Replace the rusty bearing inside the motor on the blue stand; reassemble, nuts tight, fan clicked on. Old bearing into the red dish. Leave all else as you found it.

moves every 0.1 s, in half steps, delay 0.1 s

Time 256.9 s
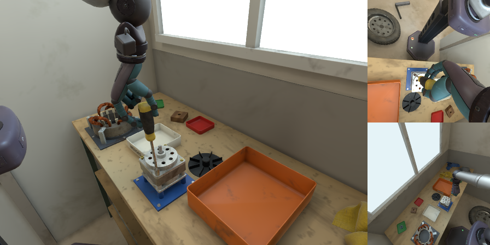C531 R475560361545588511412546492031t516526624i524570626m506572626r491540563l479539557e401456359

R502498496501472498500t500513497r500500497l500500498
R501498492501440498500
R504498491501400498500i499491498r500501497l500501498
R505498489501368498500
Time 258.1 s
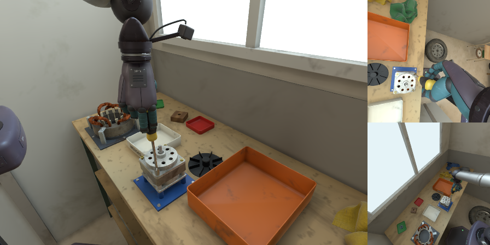C531 R477560360482588544519547414031t515525624i524570625m506572625r490542556l478542551e402456353

R503500512503330499500
R500500513502330501500
R498500514502330501500e504504458
R496500514502330501500e504506452
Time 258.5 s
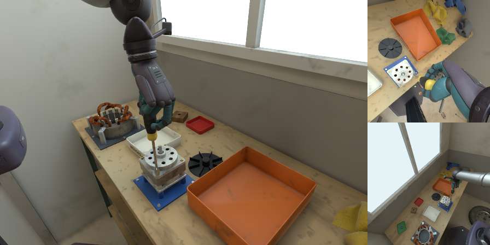C531 R477560360455588514579547460031t515525624i524570625m506572625r490543556l478542551e402456349

R492498514502330501500e504508447
R488498512502332501500e507510446
R485500509501332503500e508512444
R484500506501330503500t499513497r500501500e511516441
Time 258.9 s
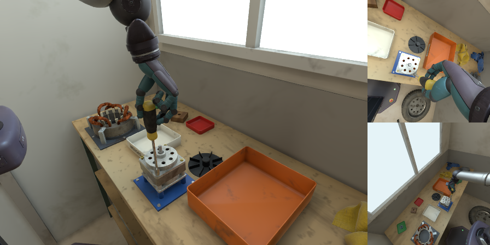C531 R477560361461588474581547535031t515525624i524570625m506572625r490543556l478542551e402457342

R483500503501330503500e512518440
R482500501499330502500e513520438
R481500498499330502500
R483500494499330502500
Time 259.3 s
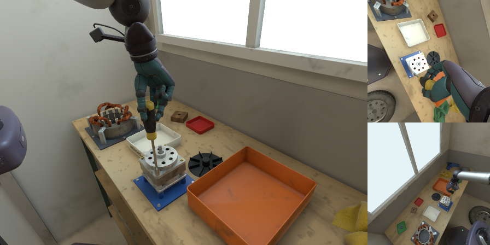C531 R476560361495588453525547585031t515525624i524570625m506572625r490543556l478542551e403459334

R484500491499330502500
R486498487499330502500
R489498486497330501500
R491498485497336501500e519534445
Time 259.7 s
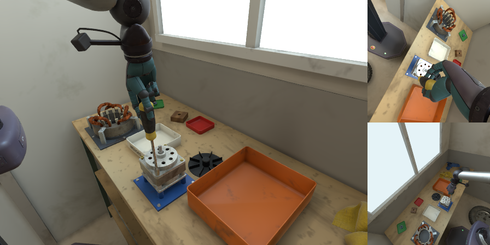C531 R476560361533588466450547573031t515525624i524570625m506572625r490543556l478542551e405463324

R495500487498356499500
R497500488498382499500
R500500491498422499500
hold
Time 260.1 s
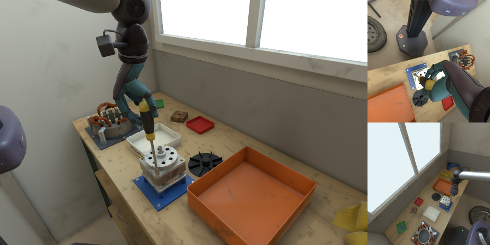C531 R475560361547588500413547517031t515525624i524570625m506572625r490543556l478542551e407468317

hold
hold
R498498499
hold
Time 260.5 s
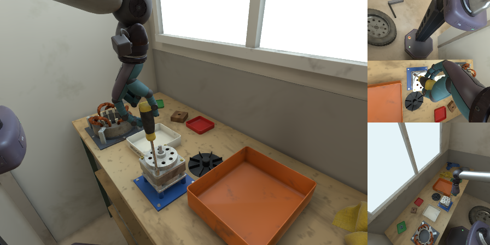C531 R475560361546588508411546500031t515525624i524570625m506572625r490543556l478542551e408469315

Rt499509498i500494499m500492498
Rt500503500i500498500m500498500
Rt500499500i500501500m500501500
Rt500497500i500503500m500504500
R498500499t500496500i500504500m500505500
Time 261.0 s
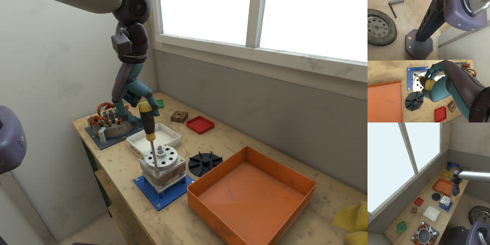C531 R475560360546588508411546500033t515524624i524572625m505573626r490543556l478542551e408469315

hold
Rt500497500m500501500r500499502l500499501
Rt500497500i500501500r500498504l500499503
Rm501500500r500497505l501498506
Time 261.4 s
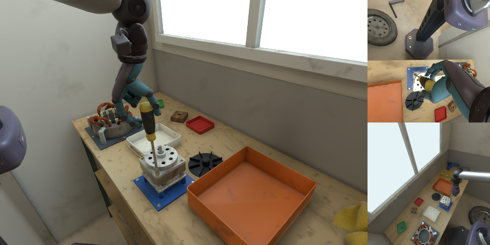C531 R475560360547588507412547500041t515520624i524575625m505577626r490543557l478542551e408469315

Ri500501500r500499506l501499504
R497498501500506500500t501498501
R497496503500530500500r500501503l501499503
R498492505500560500500t500499500r500500502
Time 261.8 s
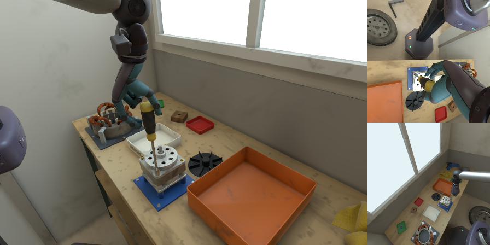C531 R475560360547588507412547501044t515518624i524576625m506577626r490541563l478540556e408469315

R500490509500600500500r500500502
R501490512500632500500l500500502
R503492512500654500500r500499501
R506494511501664498500
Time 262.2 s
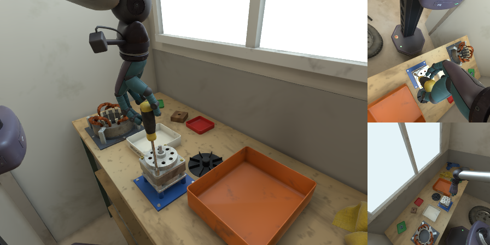C531 R476559361544588483423547543044t515517624i524576625m506577626r490541565l479539559e407466319

R508496510501668498500
R509498509501668498500e484474554
R511498505500670500500
R513498501500670500500
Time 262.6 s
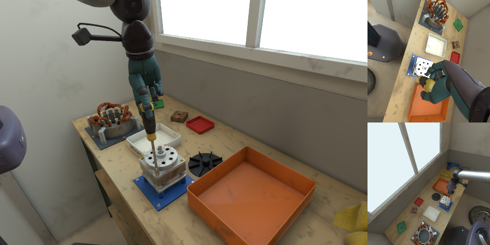C531 R476559361516588455483547586044t515517624i524576625m506577626r490540566l479539560e404461328

R512498497501670498500
R512498497501670498500
R510498493501670498500
R509498491501670498500
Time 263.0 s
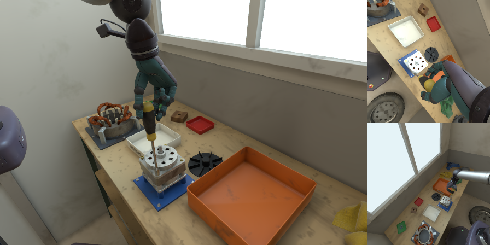C531 R476559361475588459556548568044t515517624i524576625m506577626r490540566l479539560e403458337

R508496488499668497500e492492547
R504498486498668499500e494494541
R500498485498670499500e494496537
R499498484498670499500
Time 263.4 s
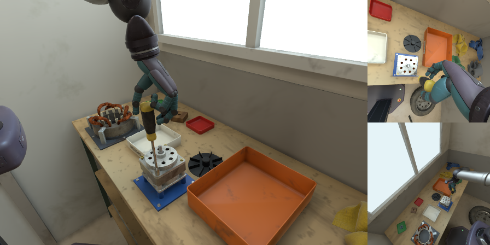C531 R477559361452588492588548501044t515517624i524576625m506577626r490540566l479539560e401457345

R494498484498670499500
R491498485498670499500
R488498488498670499500
R487498490498670499500
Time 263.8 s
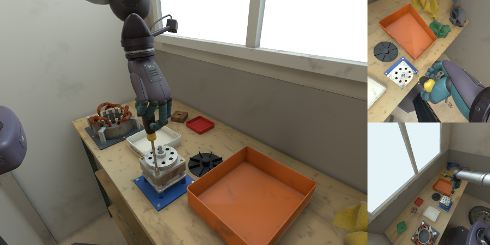C531 R476558360464588531556547432044t515517624i524576625m506577626r490540566l479539560e401456350

R485498493500670500500
R485498495500670500500e501498518
R483500499500670500500e500500515
R484500501500670500500e500500515
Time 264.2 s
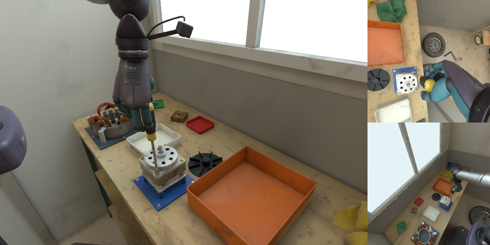C531 R476558360501588548484547413044t515517624i524576625m506577626r490540566l479539560e400456355

R485504504499670502500e501502518
R488504508499664502500e502502519
R490506508499644502500e504502515
R492508507500616500500e504502515
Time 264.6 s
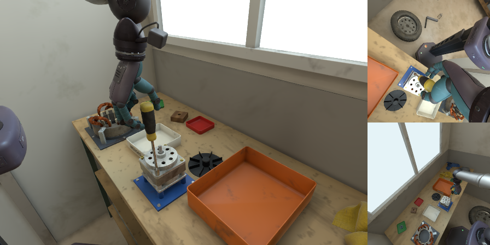C531 R476559360537588530423547457044t515517624i524576625m506577626r490540566l479539560e400456357

R494506504500576500500
R496504500500542500500
hold
hold
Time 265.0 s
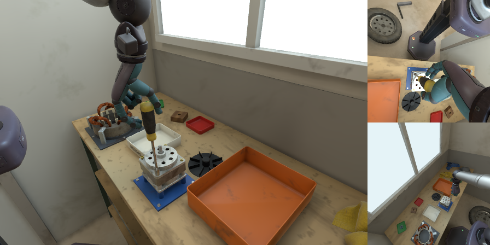C531 R475560361546588512412547491044t515517624i524576625m506577626r490540566l479539560e401456359

hold
hold
Rt500505500i500495500m500494500
hold
Ri500495500m500494500
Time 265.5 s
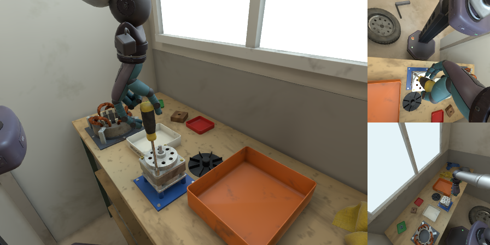C531 R475560360546588511412547492040t515519624i524574625m506574626r490540566l479539560e401456359

Rt500504500i500495500m500494500
Rt500499500i500495500m500499499
Ri500494500
Rt500505499i499498499m500496498
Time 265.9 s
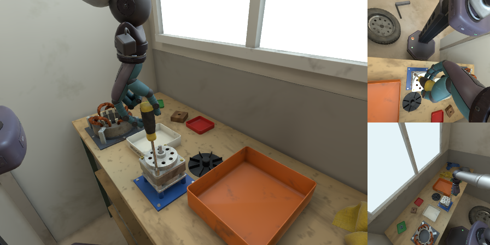C531 R475560360546588511412547492035t515520624i524569626m506571626r490540566l479539560e401456359

Rt501513498i499496499m500493499r500501498l500500498
Rt501514497m500493498r500500497l501500497
Rt501512498i499494499m500492498
R499500497501494498500t500511498i499493498m500490497r500500497l501501497
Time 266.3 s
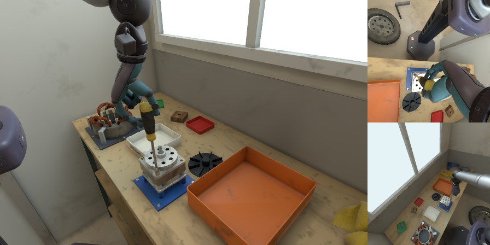C531 R475560360545588511412546492032t516524624i524569626m506571626r490540564l479539558e401456359

R500500496501472498500t500512498i499492498m500489497r500500497
R501500494501440498500t500514497i499491498l500500498
R504498491501400498500r500500497l500500498
R507498490501368498500l500500498
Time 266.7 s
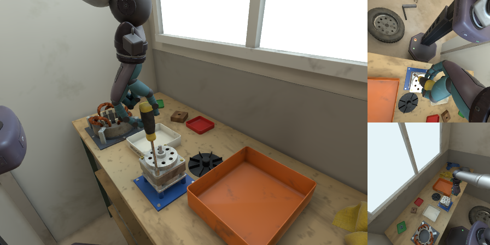C531 R475560360543588519414546478031t516524624i524568625m506571626r490540561l479540555e401456359

R511500490501346498500m499489496r500501497l500501498
R512500492501336498500
R513500495502332496500
R512498497502330496500r500501499l500501498e496498474
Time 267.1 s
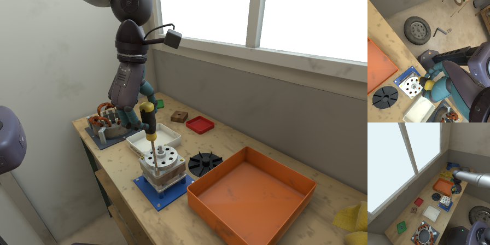C531 R476560360522588542446546430031t516524624i524569626m506571625r490541558l478541553e401456357

R512498503501330498500e497498472
R511498505501330498500e499500469
R509500509503330499500r500501499
R508500510503330499500
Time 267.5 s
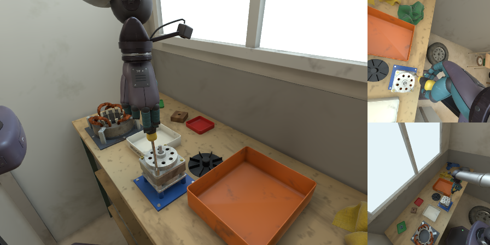C531 R477560360477588541528546416031t516524624i524568626m505571625r490542557l478542551e401456353

R505500513502330501500
R502500514502330501500
R497500516502330501500
R493500515502330501500e504504453
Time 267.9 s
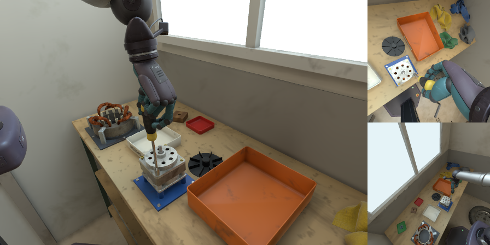C531 R477560360453588509583547469031t516524624i524568626m505571625r490542556l478542551e402456349

R490500513502330501500t499513497r499501500e504506449
R488498512502330501500e506510443
R487500509501330503500e509512442
R483500508501330503500e511516441
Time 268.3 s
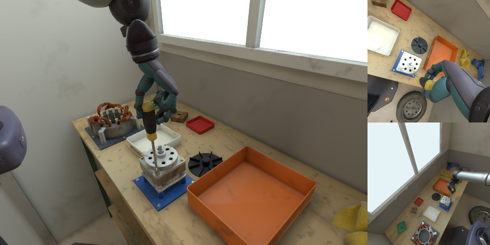C531 R477560361464588470577547544031t515524624i524568626m505571625r490543556l478542551e402457342

R482500505501330503500e512518440
R481500502501330503500e513520438
R481500498499330502500e515524439
R483498494499330502500e515526439
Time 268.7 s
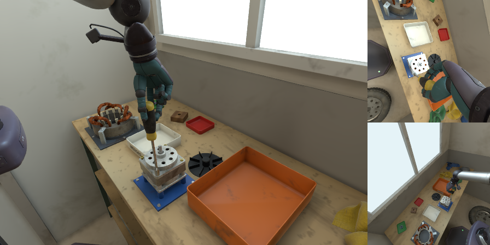C531 R476560361500588453515547587031t515524624i524568626m505571625r490543556l478542551e403459334

R484498491499332502500e517530439
R486500487497332501500t498513497m501488496e517532439
R489500486497330501500
R491498485498334499500
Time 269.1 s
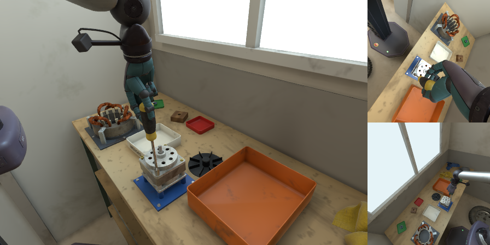C531 R476560361536588470443547567031t515524624i524568626m506571625r490543556l478542551e405463324

R494498484498354499500
R497498488498382499500
R500500491498424499500
hold
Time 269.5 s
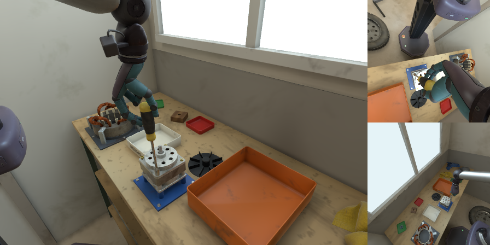C531 R475560360547588503412546511031t515524624i524568626m507571625r490543556l478542551e407468317

hold
hold
R498498499497498497500
hold
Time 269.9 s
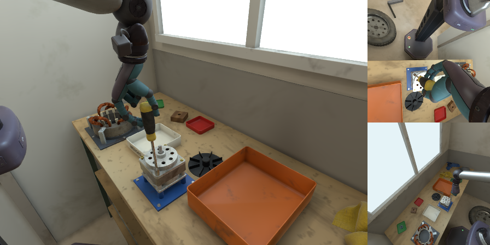C531 R475560360546589508411546500031t514524624i524568626m507571625r490543556l478542551e408469315

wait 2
R500500500t500509498i499494498m500491497
Rt500503500i500498500m500497500
Rt500499500i500501500m500501500
Rt500497500i500504500m500504500
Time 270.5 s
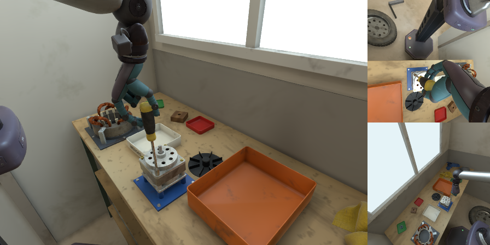C531 R475560360546589507411546500032t514523624i525569626m507571626r490543556l478542551e408469316

Rt500496500i500505500m500505500
Rt500496500
Rt500498500i500505500r500499502l500499501
Rr500498503l500499504
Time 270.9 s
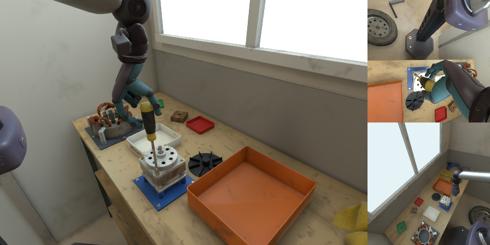C531 R476560360547588507412547500041t514519624i525574626m507576626r490543556l478542551e408469316

Rt501499501i499502500r501497505l500499503
Rr500499506l501499505
R497498501502506501500
R498494504500528504500r500500504l500500503
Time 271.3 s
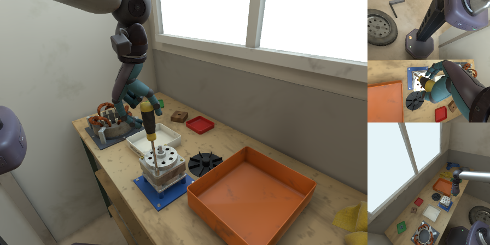C531 R476560360547588507412547500044t515518625i524577626m507576626r490540562l478540556e408469316

R499488506501558507500r500500502l500500502
R500486509501596512500r500500502l500500502
R502484510503626512500r500500501
R505486509505646513500
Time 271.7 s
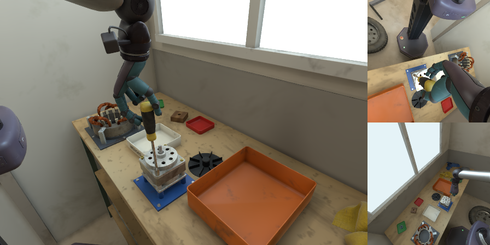C531 R476559361544590494414544527044t515518625i524576626m507576626r490541565l478540558e408468318

R505488509508656512500l501499501e483478527
R506492507509660509500e475474526
R507494503512662508500
R508498501514662504500
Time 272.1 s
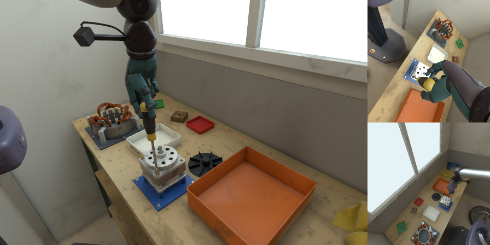C531 R476557361522593469458538583044t515518625i524576626m507576626r490540566l479539560e406465322

R509498500514662502500
R508498497513660500500
R506496496513660495500
R505496494512660492500
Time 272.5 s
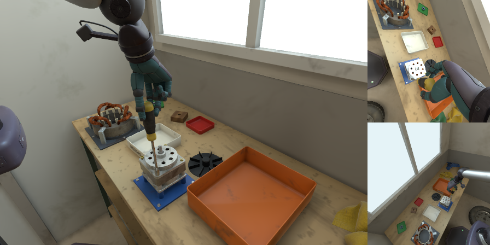C531 R476558361493595469534532589044t515518625i524576626m507576626r490540566l479539560e400459328

R503496493511660490500
R501496492509650489500
R499496493508640488500
R498496495506630487500
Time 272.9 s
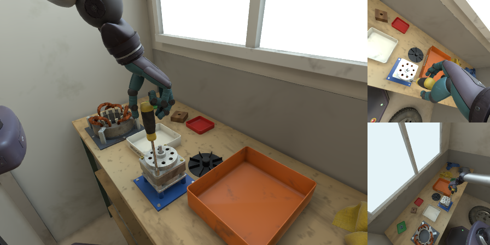C531 R476558361479596484585526545044t515518625i524576626m507576626r490540566l479539560e392454341

R498496495501622487500
R497498497501618487500
R497498497499620488500
R497498497497626488500e517504536
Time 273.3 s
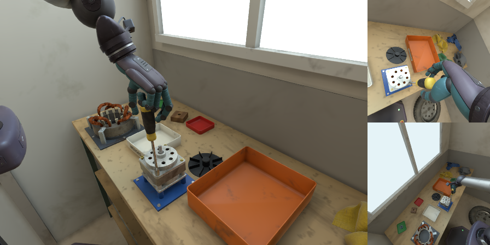C531 R476557361480598502595520477044t515518625i524576626m507576626r490540566l479539560e387452350

R498498495492634488500
R498498495490644489500
R499498497487654490500
R496498498486660492500
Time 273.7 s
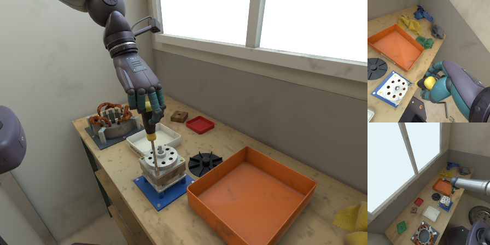C531 R476557360490599510559515421044t515518625i524576626m507576626r490540566l479539560e390452356

R496498500485662495500e597544548
R496502500486662498500
R495506502486654502500
R497510503487634505500
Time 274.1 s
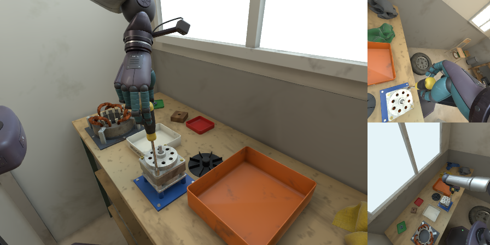C531 R476557360501600507481507402044t515518625i524576626m507576626r490540566l479539560e403458363

R497508503489604506500
R497506503491566505500
hold
hold
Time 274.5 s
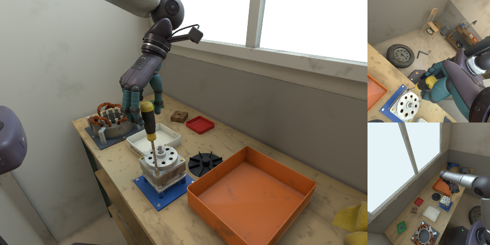C531 R476558360501600500433501425044t515518625i524576626m507576626r490540566l479539560e415465368

R498500499
hold
hold
Rt500506500i500494500m500494500
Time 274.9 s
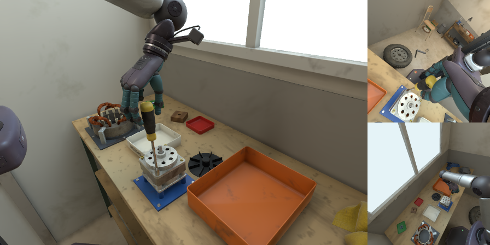C531 R476559361500600500431500428044t515518625i524576626m507576626r490540566l479539560e417466368

hold
Rt500506500i500494500m500494500
Rt500506500i500494500m500494500
Rt500506500i500494500m500494500
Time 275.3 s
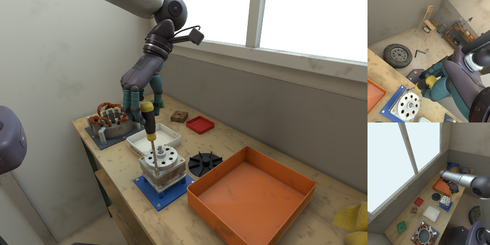C531 R476559361500600500431500428032t515524625i524570626m507570626r490540566l479539560e417466368

Rt500506500i500494500m500494500
Rt500502499i500498499m500499499
Rt500509498i499496499m500497499l500500499
Rt501516496i499493498m499494498r500500497l500500498
Rt501520494i499490497m499492497l501500497
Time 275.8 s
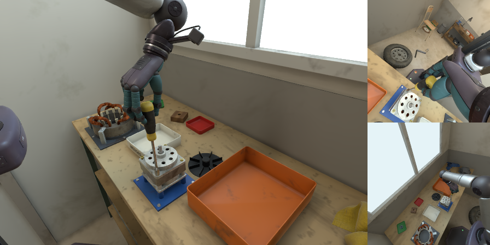C531 R476559361500600500431500428026t515526625i524567626m507566626r490540566l479539559e417466368

Rm499491496r500500497
Ri498489497r500500497l501501497
R498498499500492500500m500491497r500500497
R498498499500466500500t502519495r500500497l500500498e485488493
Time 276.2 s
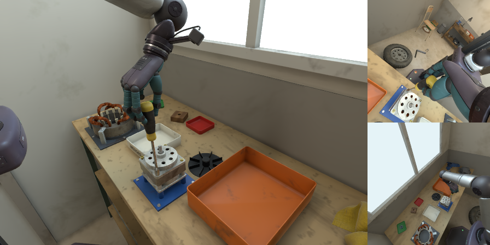C531 R476559361500600500431500428024t515527624i524566625m506565625r490540562l479539556e417466368

R498498499500434500500r500500497l500500498
R498498499500394500500
R496498498500366500500r500501497l500501498
R497498501500346500500
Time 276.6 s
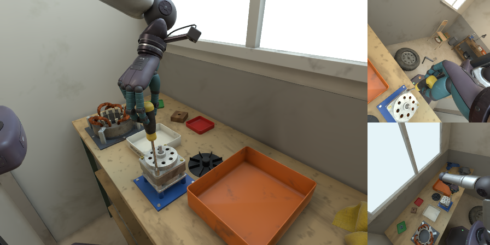C531 R476559360500600500459500409024t515527625i524566626m506565625r490540559l479540553e413463367

R497498501500338500500
R497498501500334500500r500501499l500501499
R497498501500334500500
R496498500500340500500
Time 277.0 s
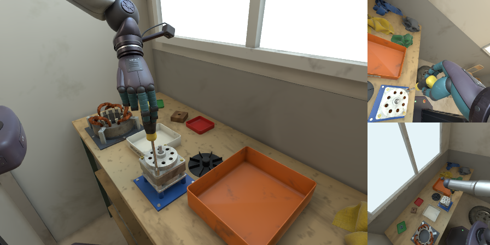C531 R477559360500600501540501408024t515527625i524566626m506565625r490541557l478541552e397455363

R496500500500350500500r499501499l500501499
R496498500499376497500
R496498498499402497500
R498498499502422496500
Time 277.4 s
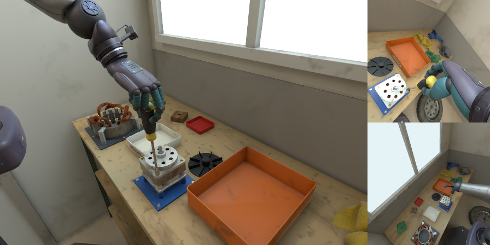C531 R476559361498600500592502460024t515527625i524566626m506565625r490542556l478542551e384451356

R499500497501434498500
R500500496501438498500
R500500496501440498500
R500500496501440498500
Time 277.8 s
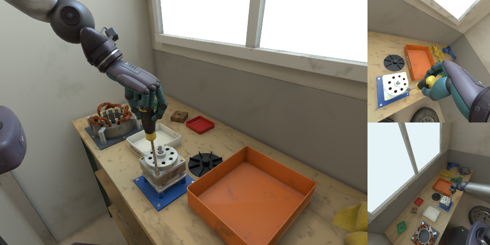C531 R476559361499600500600501495024t515527625i524566626m506565625r490542556l478542551e381450352

R501498498501440498500
R501498498500440500500e514510425
R500498500500440500500
R500500500500436500500
